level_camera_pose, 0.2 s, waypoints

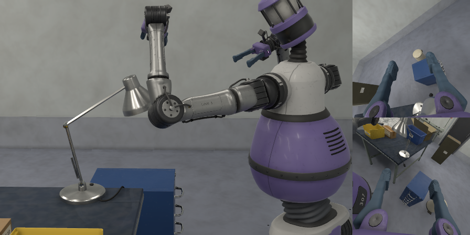R 285 263 1945, -83 42 -38, -45 -8 89, 90. L -82 149 1716, -7 42 91, 95 30 -6, 68. Camera 1468, 0 26 97, 100 0 0
R571566736417542462455492589090 L479537679493542591595530494068

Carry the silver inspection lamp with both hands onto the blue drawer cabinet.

R566566732 L478545662486544589596527502060
